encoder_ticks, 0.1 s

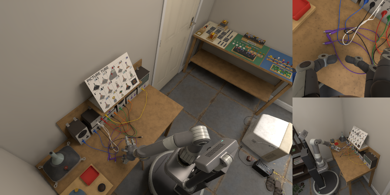R joints -93 2 -47 133 -56 25 143, 463 297 80, 56 14 -82, 44 -88 16, 21, tips 0 -23 158, 30 123 159, 0 21 160, -30 122 160. Torso joints 532. Camera 117 593 1460, 33 -49 -81, -77 -63 7
989,2075,1509,3561,1413,2337,3676,21,0,-23,158,30,123,159,0,21,160,-30,122,160,532

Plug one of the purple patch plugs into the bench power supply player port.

1024,2080,1511,3565,1477,2238,3585,21,0,-24,158,30,125,156,0,20,161,-30,126,156,532
